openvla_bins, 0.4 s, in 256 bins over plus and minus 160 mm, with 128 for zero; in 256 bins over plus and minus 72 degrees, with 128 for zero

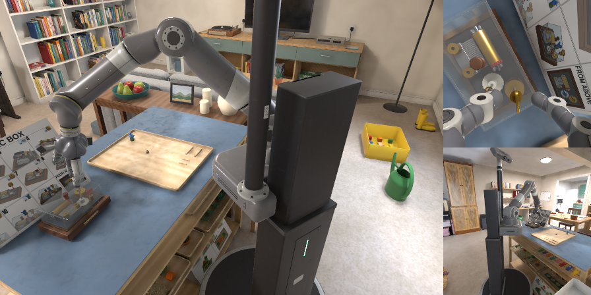R -524 102 1020, -19 86 48, -61 -49 63, 39, tips 0 -32 176, 30 120 161, 0 30 178, -30 121 160. Base. Camera 1566, 0 -84 -54

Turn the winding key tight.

129 127 130 132 114 118 65 128 128 128 128 128 128 128 128 128 128 129 127 128 128 128
